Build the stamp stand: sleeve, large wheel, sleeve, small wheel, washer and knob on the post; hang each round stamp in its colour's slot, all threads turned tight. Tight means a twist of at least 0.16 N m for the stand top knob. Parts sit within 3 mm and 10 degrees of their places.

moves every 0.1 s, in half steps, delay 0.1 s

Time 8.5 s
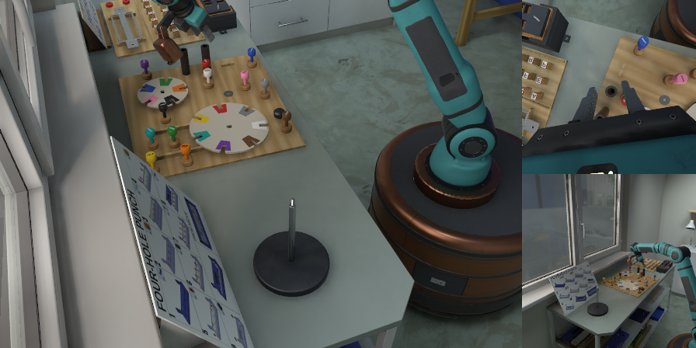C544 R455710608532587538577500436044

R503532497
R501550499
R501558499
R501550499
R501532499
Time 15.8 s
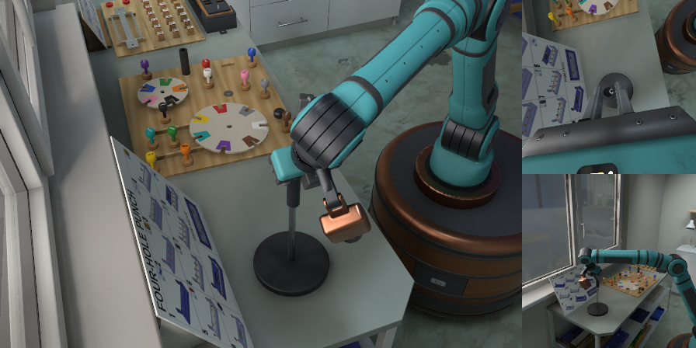C544 R510677426483586547594500534023

R501514501
hold
hold
R503498503
hold
hold
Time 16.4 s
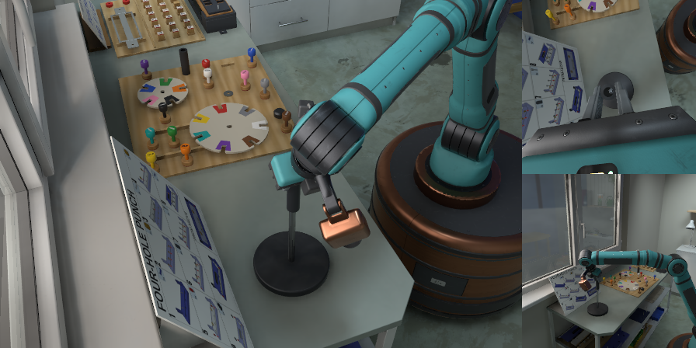C544 R510679426483586547594500534023

R501504501
R503514503
R503544503
R503574503
R501604501
R501620501
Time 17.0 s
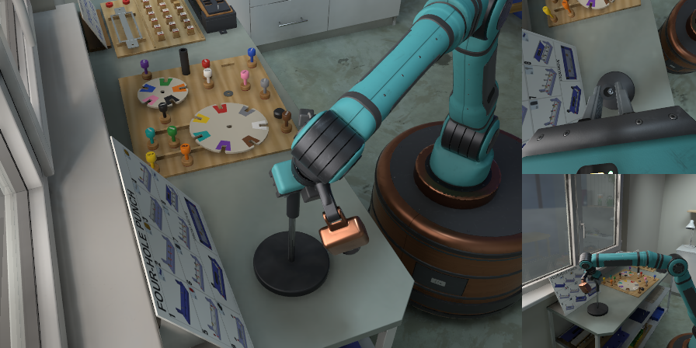C544 R510686426482586547594500534023

R501628501
R503628503
R503612503
R503592503
R501560501
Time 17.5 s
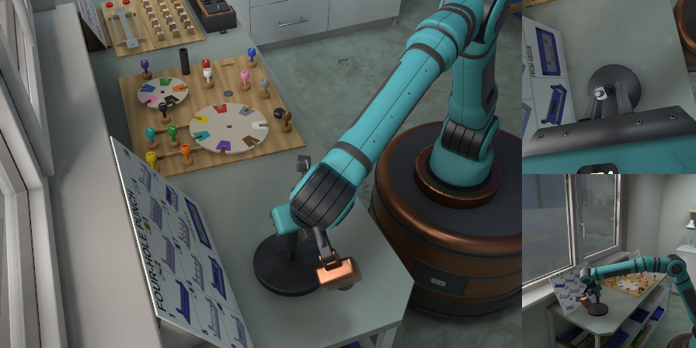C544 R510712426483586548594500534023

R501532501
hold
hold
hold
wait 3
R501498504500500500521
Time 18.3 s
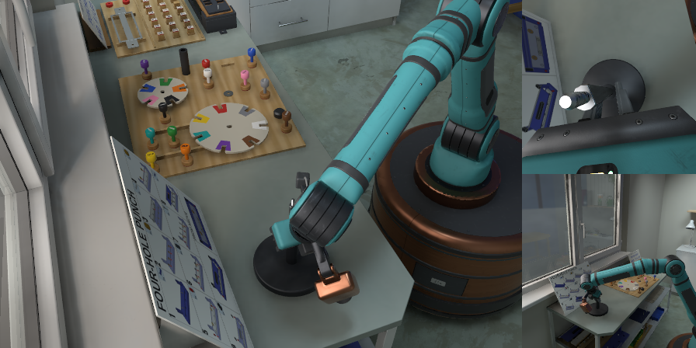C544 R510720426483586547594500534023

hold
hold
R501496501
R503494497
R506492492
